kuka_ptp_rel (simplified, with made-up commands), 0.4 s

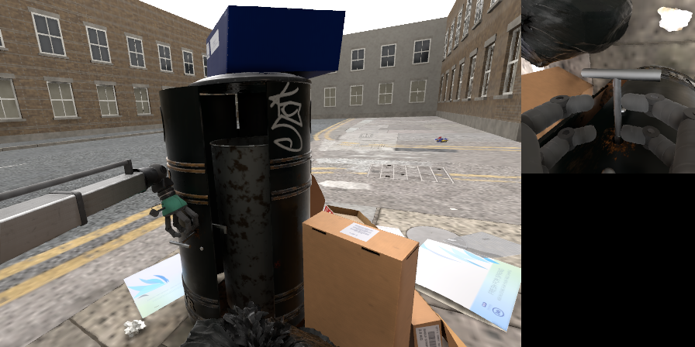R joints -15 208 212 -25 -94 -74, 929 133 530, 5 -43 -90, 3 90 -43, 25, tips 18 -21 130, 18 21 131, -18 20 130, -18 -21 131. Torso joints 422. Camera 309 -518 951, 85 46 -24, 47 -88 -4

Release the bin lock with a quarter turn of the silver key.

PTP_REL {A1 -2.25, A2 -37.4, A3 -37.5, A4 -18.04, A5 7.88, A6 20.76}
GRIP(25.0)
